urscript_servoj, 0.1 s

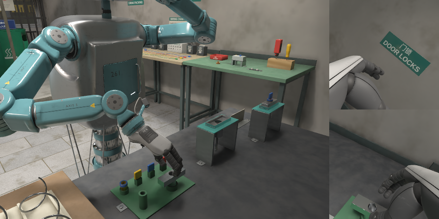R joints 45 59 -51 117 32 -59 77, 532 -246 884, 16 31 -94, 97 -24 8, 40, tips 15 19 125, 24 74 126, 7 75 126. L joints 100 16 -55 120 21 -91 145, 504 -39 1358, 56 -83 -7, -83 -55 -8, 96, tips 15 12 123, 21 -106 124, 4 -106 125. Torso joints 282. Camera 824 -695 1269, -52 77 -37, 83 56 -1
servoj([0.7917, 1.0254, -0.8876, 2.0429, 0.5524, -1.0358, 1.3415]) # right
rq_move(148) # right
set_thumb([0.015, 0.019, 0.125]) # right
set_index([0.024, 0.074, 0.126]) # right
set_middle([0.007, 0.075, 0.126]) # right
servoj([1.7504, 0.2742, -0.9683, 2.1001, 0.3619, -1.5968, 2.5355]) # left
rq_move(0) # left
set_thumb([0.015, 0.012, 0.123]) # left
set_index([0.021, -0.106, 0.124]) # left
set_middle([0.004, -0.106, 0.125]) # left
set_torso([0.282])

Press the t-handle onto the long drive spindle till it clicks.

servoj([0.7799, 1.0085, -0.9057, 2.0223, 0.5195, -1.0173, 1.3535]) # right
rq_move(155) # right
set_thumb([0.015, 0.020, 0.125]) # right
set_index([0.024, 0.072, 0.126]) # right
set_middle([0.007, 0.073, 0.126]) # right
